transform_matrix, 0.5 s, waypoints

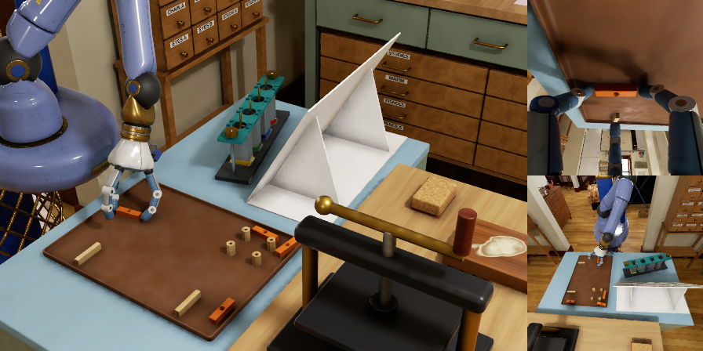R 384 -57 831, 7 -49 -87, 92 -30 25, 75, tips 0 -45 147, 39 24 147, -39 23 147. Base. Camera 1264 -802 1660, -48 68 -56, 83 56 -3
matrix: 0.381 0.922 0.072 0.384 0.819 -0.300 -0.490 -0.057 -0.430 0.245 -0.869 0.831; gripper: 0.075; thumb: 0.000 -0.045 0.147; index: 0.039 0.024 0.147; middle: -0.039 0.023 0.147
base: 0.000 0.000 0.000

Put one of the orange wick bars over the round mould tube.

matrix: 0.385 0.920 0.077 0.385 0.817 -0.301 -0.491 -0.056 -0.429 0.252 -0.868 0.843; gripper: 0.035; thumb: 0.000 -0.029 0.143; index: 0.020 0.012 0.143; middle: -0.021 0.012 0.143
